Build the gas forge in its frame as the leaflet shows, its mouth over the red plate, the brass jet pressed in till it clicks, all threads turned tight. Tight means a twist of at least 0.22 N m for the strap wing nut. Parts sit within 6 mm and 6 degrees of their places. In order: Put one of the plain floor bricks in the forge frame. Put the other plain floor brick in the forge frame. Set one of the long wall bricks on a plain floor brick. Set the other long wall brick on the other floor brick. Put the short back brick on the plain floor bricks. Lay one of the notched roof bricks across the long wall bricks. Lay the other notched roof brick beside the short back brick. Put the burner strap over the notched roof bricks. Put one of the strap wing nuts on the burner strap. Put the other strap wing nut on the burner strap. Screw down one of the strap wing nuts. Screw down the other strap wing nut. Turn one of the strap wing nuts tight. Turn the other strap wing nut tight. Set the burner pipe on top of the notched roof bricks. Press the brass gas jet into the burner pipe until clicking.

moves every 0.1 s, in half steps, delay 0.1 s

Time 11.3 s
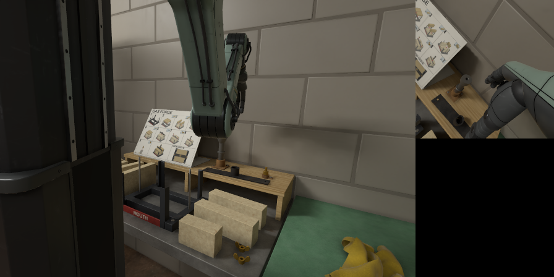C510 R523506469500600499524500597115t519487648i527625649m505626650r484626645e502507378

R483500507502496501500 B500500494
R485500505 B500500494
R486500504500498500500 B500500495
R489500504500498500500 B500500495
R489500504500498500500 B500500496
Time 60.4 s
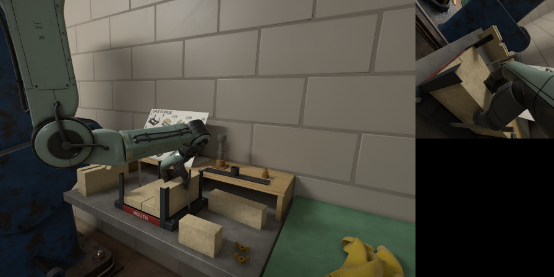C510 R472577440519592534413499550044t520524649i531587650m509587650r486552568e424520354

R503502500t501515498i499492499m499492498
R503500500t499500500i500499500m500499500
Rt500499500i500501500m500501500
R503496500
R500484497t500499500i500501500m500500499
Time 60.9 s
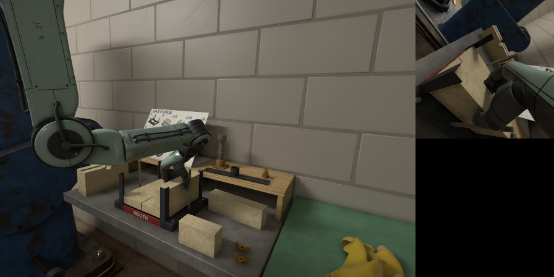C510 R472576440519592534413499550048t520522649i531589650m509589651r486552568e424520354

R498470490500502500500m500500499
R501452477505508507500t499495500i500504500m500504500r500500501
R508440464509516514500t499496500i500504500m500504500r500498505
R525442450513528522500t499498500i499503499r500499506
R540450442515538529500i500500499m499501500r500499506
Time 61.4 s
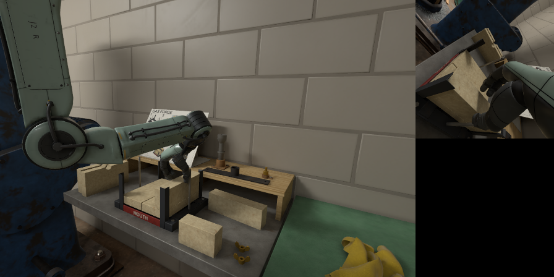C510 R474565434516591537419491557056t520519649i531594650m509594650r486551571e421520351

R552464447514542533500i500499500r500499506
R561478458512546535500r500498505
R569496473508548536500r500498504
R573510489505550536500
R577524506501550535500
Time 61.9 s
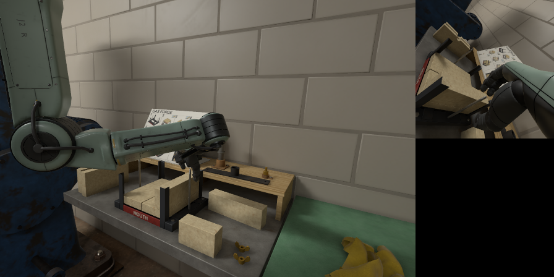C510 R489558423504590544457462582056t519519649i531594650m508594650r487549579e423520351

R579534516497550534500
R581542523494550534500
R585548527491552535500
R588550530489552533500
R590552531489550530500
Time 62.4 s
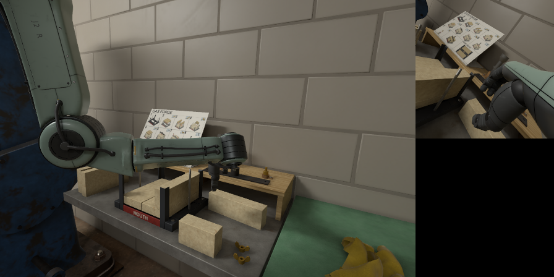C510 R508567428493591541507460591056t519519649i531593650m508594650r487548579e433519353

R587550528489548528500
R578548526489546528500
R558538519490536521500
R538526514492524512500
R517514507496514505500
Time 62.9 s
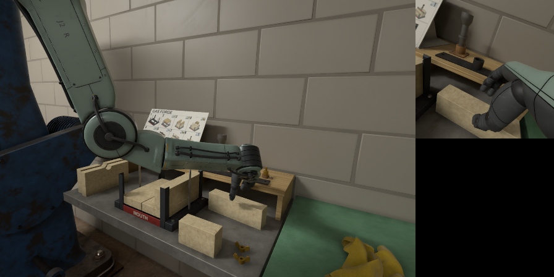C510 R530580435483592536554478581056t519519649i531593650m508594650r487548579e450515360

hold
hold
R500500500
hold
R502512501
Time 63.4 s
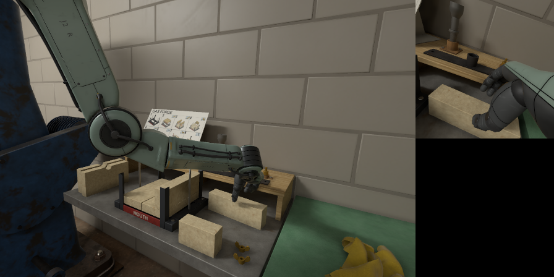C510 R532581435484592536557479579056t519519649i531593650m508594650r487548579e450515360

R500526503
R499538502
R500544500
R500542500
R500536500
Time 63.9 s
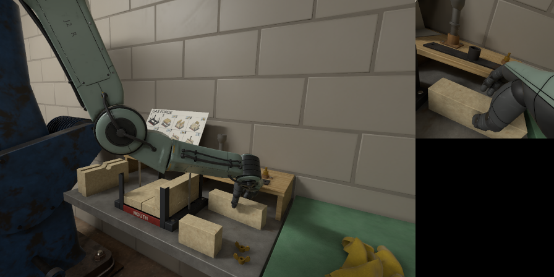C510 R532590436484592536557479579056t519519649i531593650m508594650r487548579e453513362

R500522500
hold
Rm500500499r500500501
hold
Rt500501500i500498500m500498500
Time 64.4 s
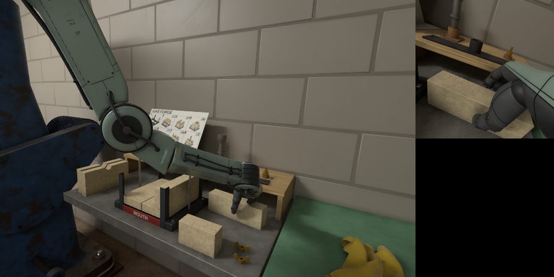C510 R532594436484592536557479579055t519519649i531593650m508593650r487548579e455513362

Rt500505500i500495500m500496500
Ri500494500m500495500
Rt500505500i500494500m500495500
Rt500499500i500500499m500495500
Rt501509499i499495499m500497499
Rt501520496i499490498m500492497r500501497
Rt502531492i498484497m500488495r500500497
Rr500500496
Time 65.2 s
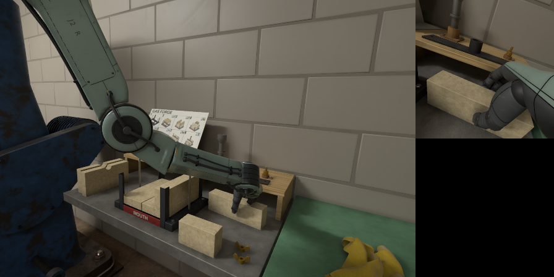C510 R532594436484592536557479579046t520523649i531589650m508587649r486549577e455513362

R498492499t502530492i498484497m500487496r500500497
R498480499502502501500i499484497r500500497
R494458498502508501500r500500497
R490438494500512503500
R481424491500514506500r500501497
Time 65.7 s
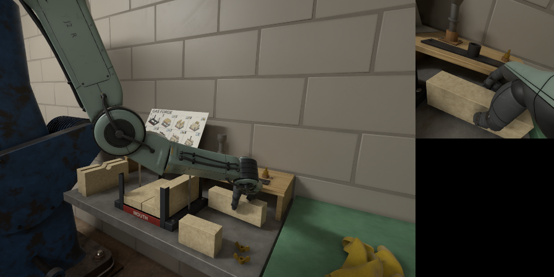C510 R531589435485592536560480577045t519523649i531588650m508587649r486549573e451514361

R477420490500518506500
R474422490500520506500t504531492r500501497
R470422492499520504500
R463418494499520504500i498486497r500501497
R451418495498522506500
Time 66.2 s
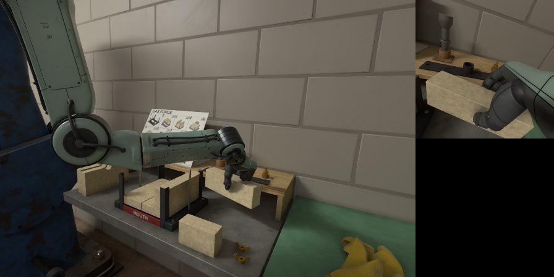C510 R523566433488592537575484564045t519523649i531587650m508587649r486551570e431519355

R440418495498526506500
R429422502497528503500
R418430508496528502500
R414442513493528502500
R422458517494528500500
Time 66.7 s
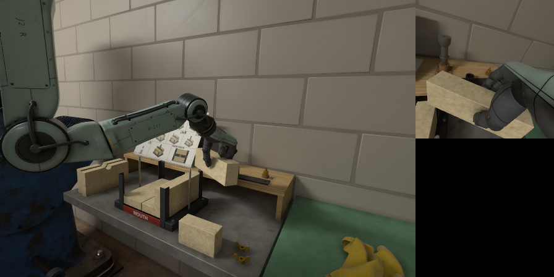C510 R503547433496594535590488542045t519523649i531588650m508587649r486551568e414520346

R429470518497526500500
R433478519497524500500
R437484517497522500500
R439490518497522500500
R439492518497524497500
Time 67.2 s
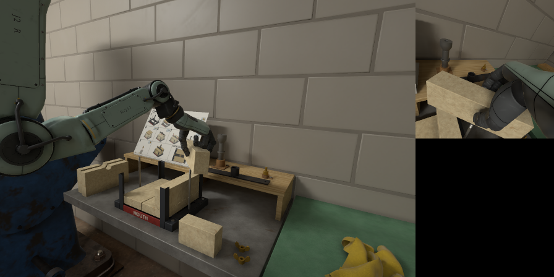C510 R486543438506595531597488519045t519523649i531588650m508587649r486551568e412520339

R439496521497524497500
R439504521498524499500
R439508521498526499500
R436514524498526499500
R430522529500528497500
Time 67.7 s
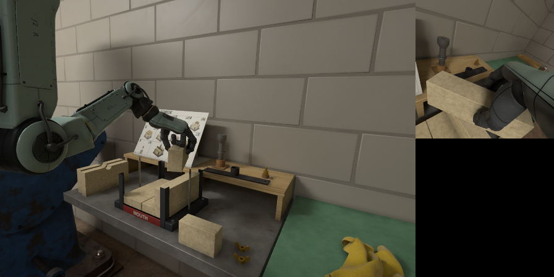C510 R470544443517595527599484494045t519523649i531588650m508587649r486551568e417520343

R427532532503532497500
R423546536503532497500
R423558539501532498500
R430566540501528498500
R439570540501524498500t505531492i499486497m499488497r500500499
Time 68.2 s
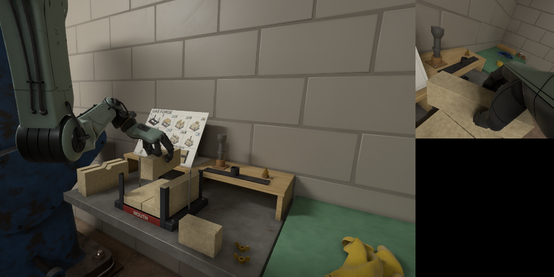C510 R452556451528593524592481467045t519523649i531588650m508587649r486551568e417520357

R447570533501520498500
R454566529501518498500
R465554522500514500500
R476536516502510501500
R485518508502504501500
